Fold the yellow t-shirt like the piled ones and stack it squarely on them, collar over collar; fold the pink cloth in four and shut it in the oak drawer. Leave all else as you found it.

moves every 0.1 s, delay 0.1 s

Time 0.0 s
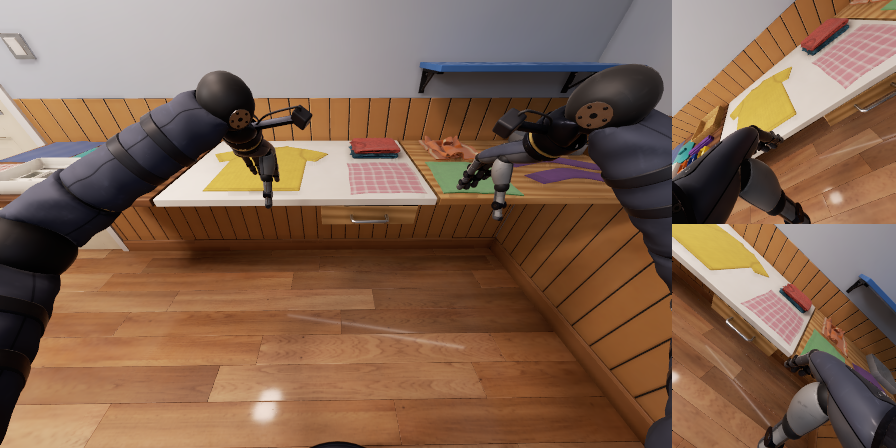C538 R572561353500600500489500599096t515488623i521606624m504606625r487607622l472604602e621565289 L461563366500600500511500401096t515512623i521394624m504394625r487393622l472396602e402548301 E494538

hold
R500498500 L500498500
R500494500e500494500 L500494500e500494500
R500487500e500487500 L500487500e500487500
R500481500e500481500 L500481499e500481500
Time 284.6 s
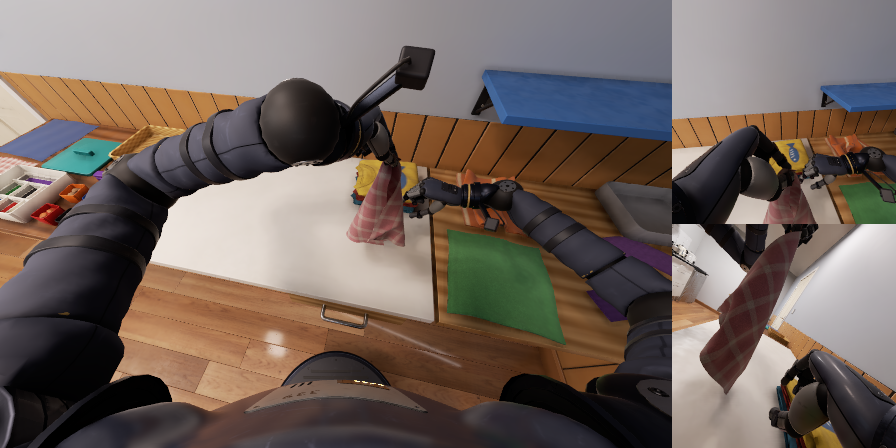C553 R548621355445582511424444533021t515522624i515572625m507544574r490540566l479539560e622587272 L522561333560579512500515401000t515460623i517447625m506455563r490457556l478458551e422563318 E500553

R501500500 L498500503500499500500 B498500498
R502500499 L498500505 B496500494
R505499497500501500500 L497499506 B493500491
R507499496500502500500 L497499508500499500500 B491500488
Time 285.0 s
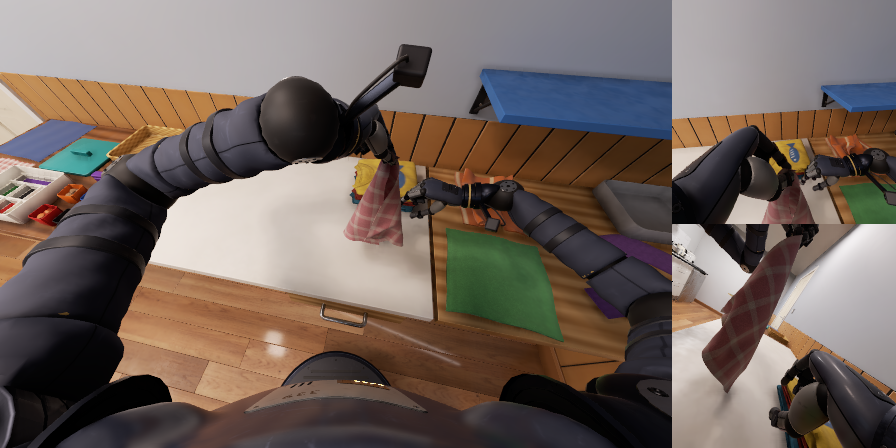C553 R549621355445583511424444533021t515522624i515572625m507544574r490540566l479539560e623586271 L521561335560579513501515401000t515460623i517447625m506455563r490457556l478458551e421563317 E500553

R507499497 L495499510500498500500 B489500486
R506500497500501500500 L492500513500498500500 B488500483
R505500498500501500500 L489500516500497500500 B487500482
R504500498500501500500 L488500516500497500500 B486500480
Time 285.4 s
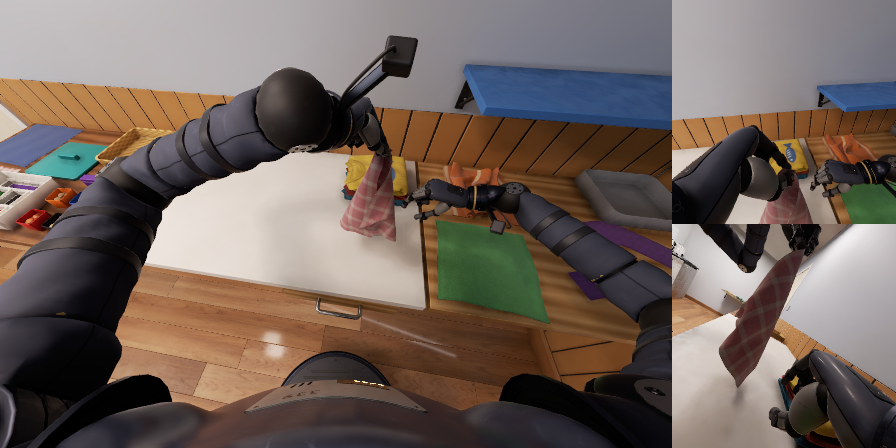C553 R551621354445583512425444535021t515522624i515572625m507544574r490540566l479539560e624586269 L518561341560579515505515401000t515460623i517447625m506455563r490457556l478458551e418564317 E500553

R503500498 L487500517501497500500 B484500479
R502500498 L485500517501496500500e486499496 B484500479
R502499499 L484499516500496500500 B484500479
R501499500500501500500 L483499516500496500500 B485500479
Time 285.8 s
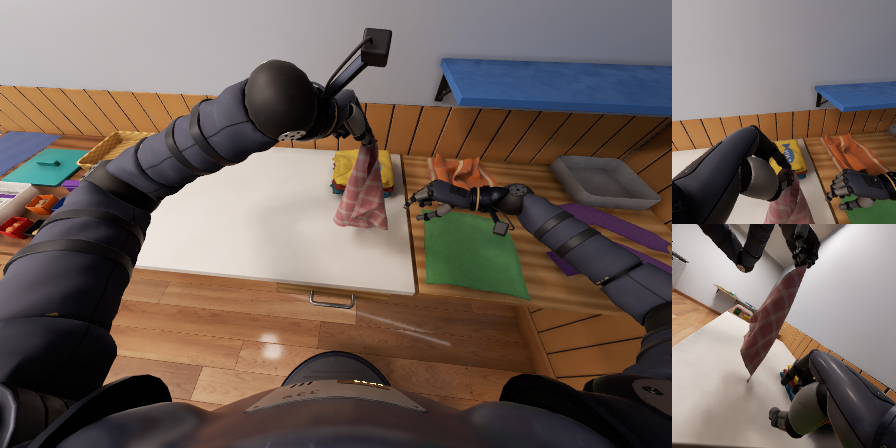C553 R552621354445582513425444535021t515522624i515572625m507544574r490540566l479539560e624585269 L512561349559579518510515402000t515460623i517447625m506455563r490457556l478458551e413563315 E500553

L483501517500496500500 B485500480
R498500500500500500500 L483500515500496500500 B486500482
R497500501500499500500 L483499513500496500500 B487500484
R496500502 L484499510500497500500 B489500486
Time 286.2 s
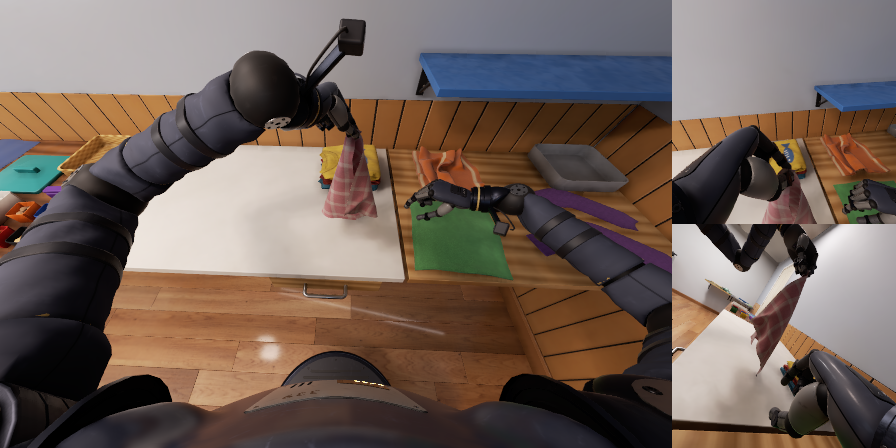C553 R552621354445582513425444535021t515522624i515572625m507544574r490540566l479539560e624585269 L504561355558579521515515402000t515460623i517447625m506455563r490457556l478458551e408564313 E500553

R496500502500499500500 L485501509500497500500 B491500488
R495500502 L487501507500497500500 B494500491
R494500503500499500500 L489500505500497500500 B496500494
R493500503500498500500 L491500502
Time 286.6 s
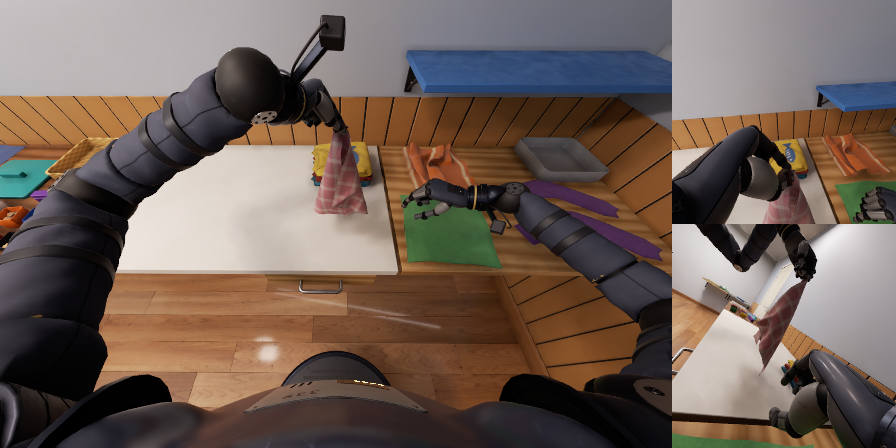C553 R550620355445582512424444534021t515522624i515572625m507544574r490540566l479539560e623586270 L499561358557579524519515403000t515460623i517447625m506455563r490457556l478458551e405564312 E500553

R493500503 L492500501500499500500
R494500503500499500500 L494500500500499500500
R496500502 L496500500
R498500500
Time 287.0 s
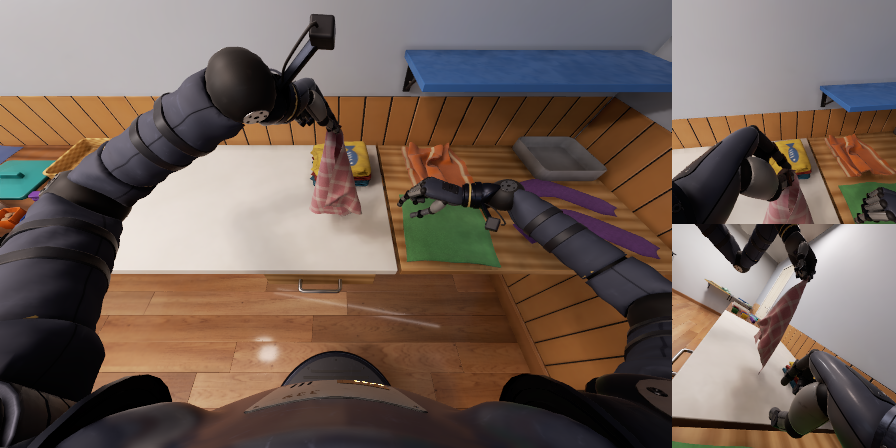C553 R548620356444582511424444533021t515522624i515572625m507544574r490540566l479539560e622587272 L496561358556579524521515403000t515460623i517447625m506455563r490457556l478458551e403564310 E500553

hold
hold
hold
hold
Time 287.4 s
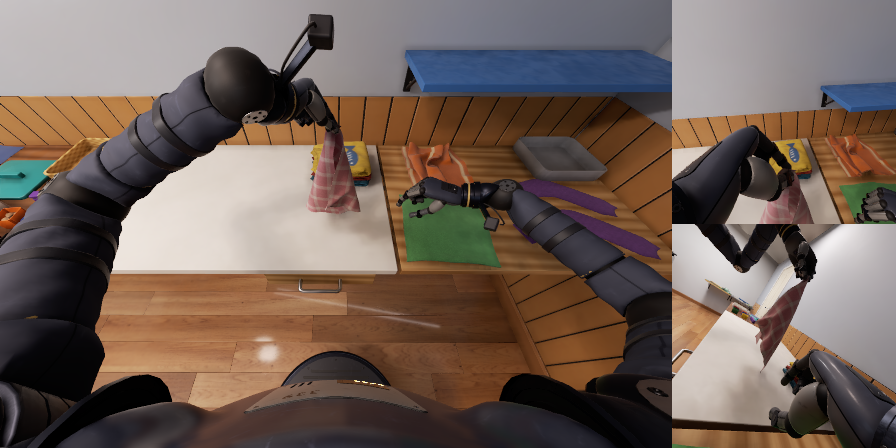C553 R547620355444582511424444533021t515522624i515572625m507544574r490540566l479539560e622587272 L496561358556579524521515403000t515460623i517447625m506455563r490457556l478458551e403565310 E500553

hold
hold
hold
hold
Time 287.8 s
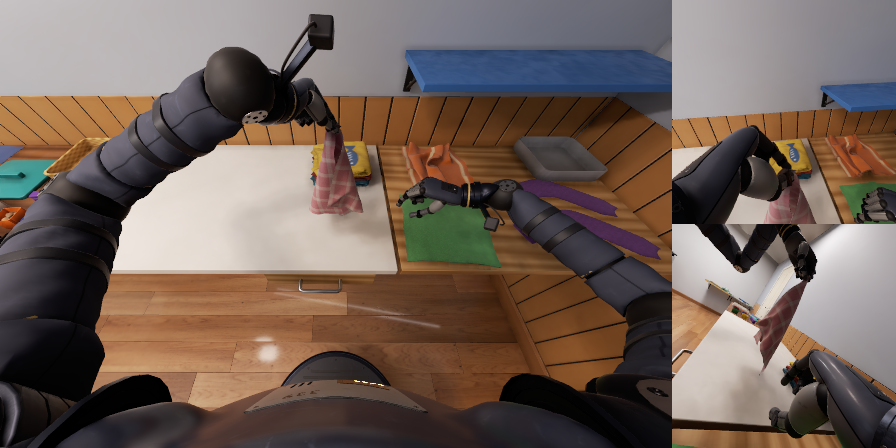C553 R547620355444582511424444533021t515522624i515572625m507544574r490540566l479539560e622587272 L496561358556579524521515403000t515460623i517447625m506455563r490457556l478458551e403564310 E500553

hold
hold
hold
hold
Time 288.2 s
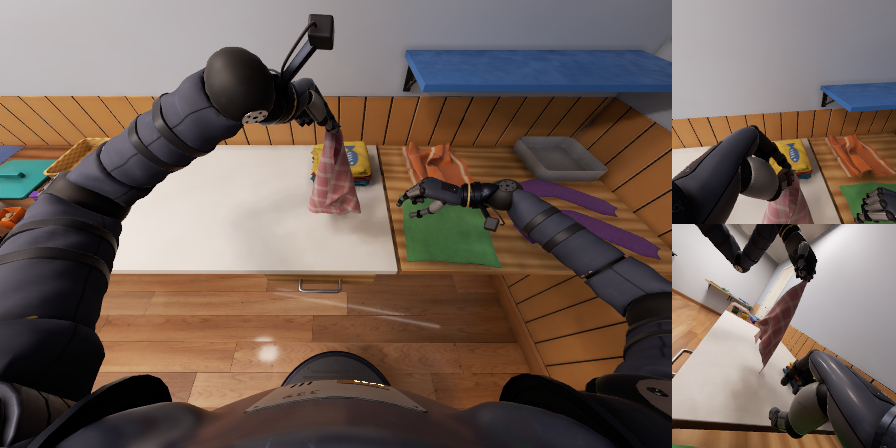C553 R548621355444582511424444533021t515522624i515572625m507544574r490540566l479539560e622587272 L496561358556579524521515403000t515460623i517447625m506455563r490457556l478458551e403564310 E500553

hold
hold
hold
hold
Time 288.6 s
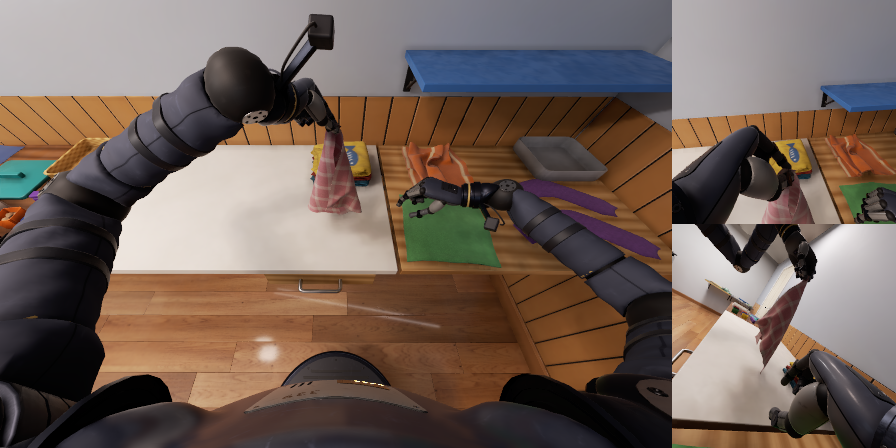C553 R548621355444582511424444533021t515522624i515572625m507544574r490540566l479539560e622587272 L496561358556579524521515403000t515460623i517447625m506455563r490457556l478458551e403564310 E500553

hold
hold
hold
hold
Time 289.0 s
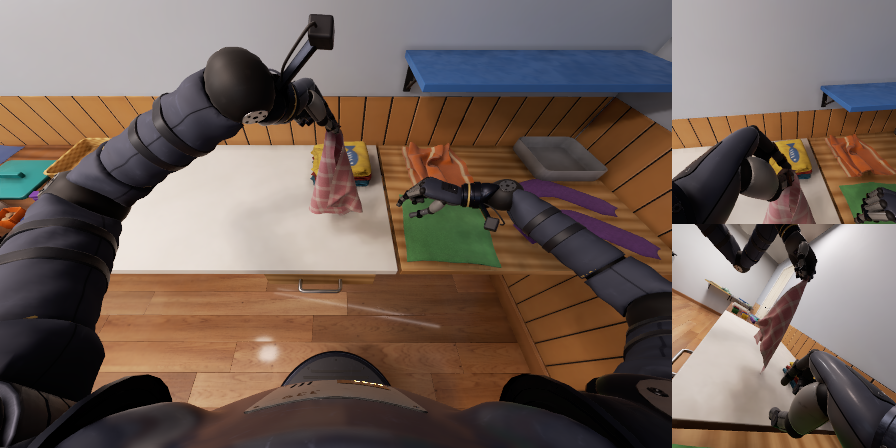C553 R548621355444582511424444533021t515522624i515572625m507544574r490540566l479539560e622587272 L496561358556579524521515403000t515460623i517447625m506455563r490457556l478458551e403564310 E500553

hold
Rt500499500i500501500
R498499496502501500500
R495497492504502499500
R493496490506503499500
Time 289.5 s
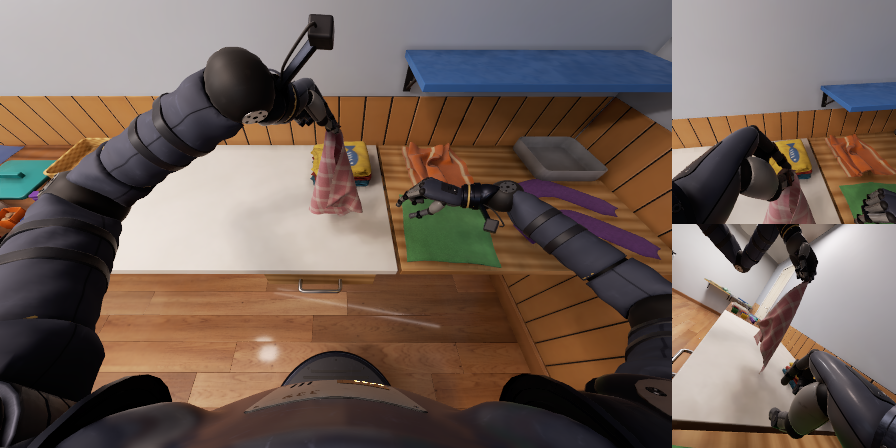C553 R547620354445582514424444532022t515521624i515573625m507544574r490540566l479539560e623587270 L496561358556579524521515403000t515460623i517447625m506455563r490457556l478458551e403564310 E500553

R492495488507504499500
R491495487508504499500
R490495486509504499500
R488495486509504499500
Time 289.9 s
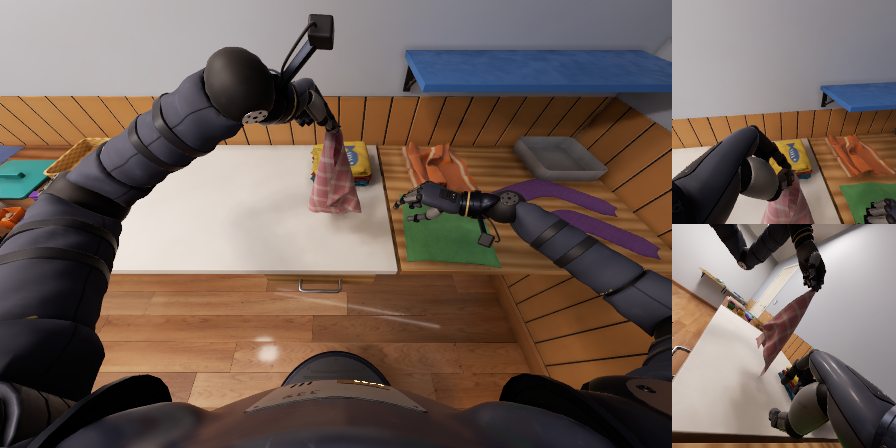C553 R543618349448581527425441530022t515521624i515573625m507544574r490540566l479539560e626585264 L496561358556579524521515403000t515460623i517447625m506455563r490457556l478458551e403564310 E500553

R487495486509504499500
R485495485510505499500
R484494485511505499500
R482494486511505498500
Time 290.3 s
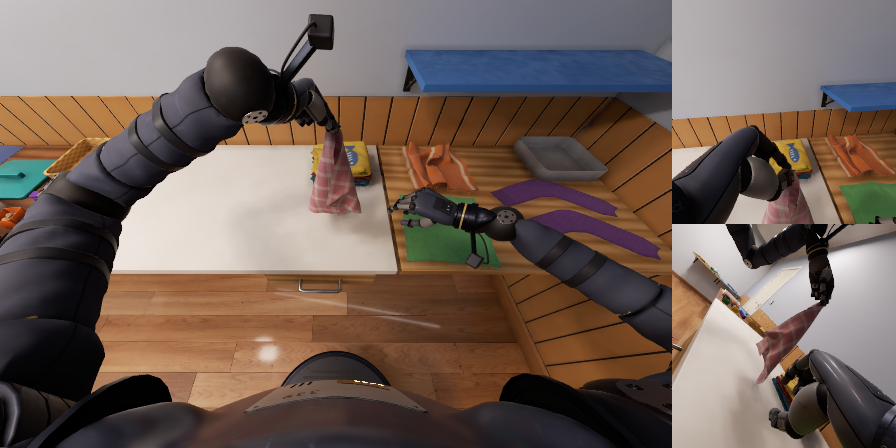C553 R537615344451576542426438526022t515521624i515573625m507544574r490540566l479539560e629584258 L496561358556579524521515403000t515460623i517447625m506455563r490457556l478458551e403564310 E500553

R482494488511506498500
R481493491511505499500
R481493492510504499500
R480493493510505499500e502479521
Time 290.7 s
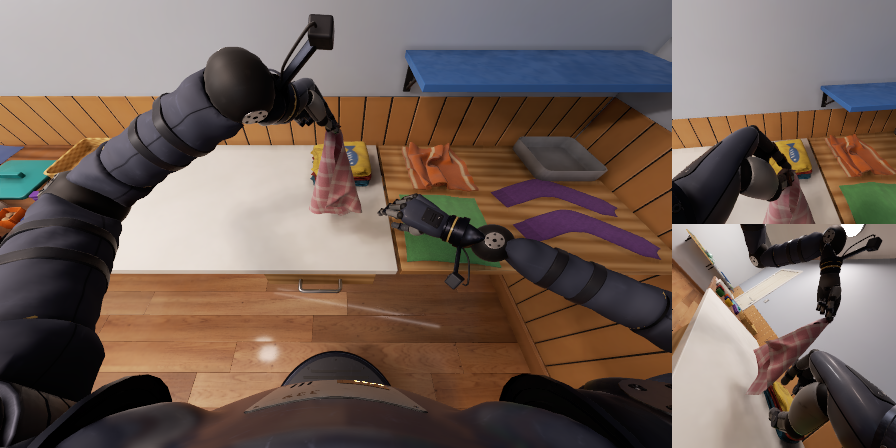C553 R529613340457570557426436522022t515521624i515573625m507544574r490540566l479539560e630578261 L496561358556579524521515403000t515460623i517447625m506455563r490457556l478458551e403564310 E500553

R480493494511506499500e497489520
R478496494510505498500
R477494496510505498500
R476494496510505499500
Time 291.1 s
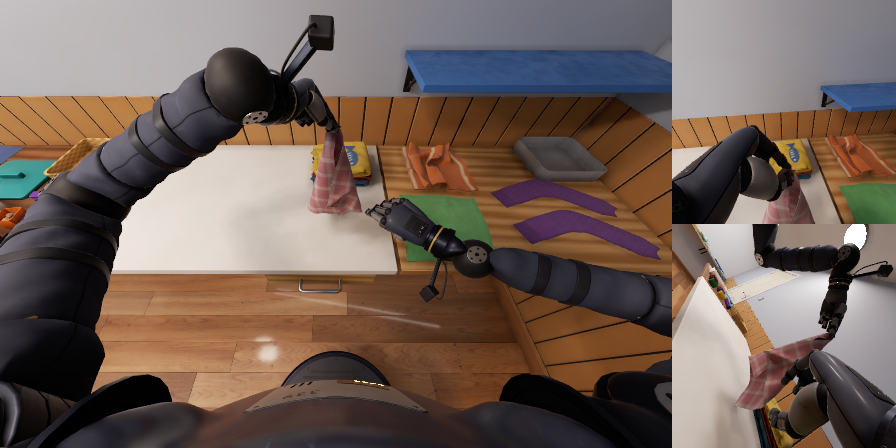C553 R520610338463560571427435518022t515521624i515573625m507544574r490540566l479539560e628576269 L496561358556579524521515403000t515460623i517447625m506455563r490457556l478458551e403565310 E500553

R475494496510505499500
R475494497509505498500
R476494498509504498500
R476494498508504499500
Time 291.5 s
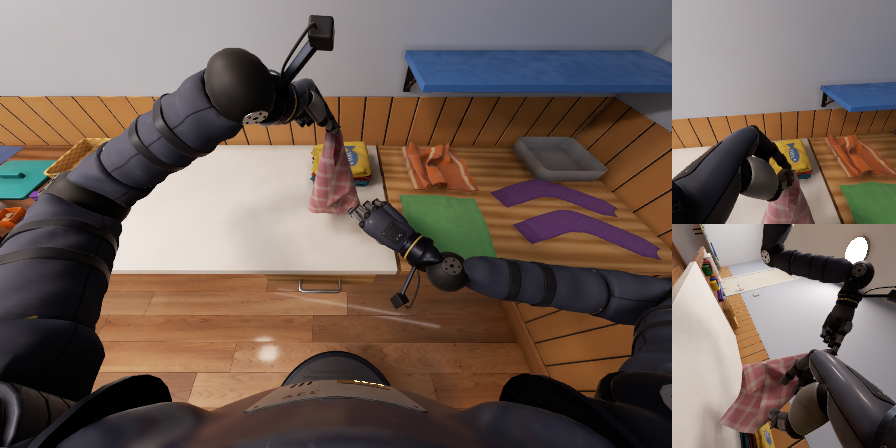C553 R510607337470550581426434514022t515521624i515573625m507544574r490540566l479539560e621583278 L496561358556579524521515403000t515460623i517447625m506455563r490457556l478458551e403565310 E500553

R477495498508504499500
R478495498507503499500
R480496499507503499500
R482496500506503500500
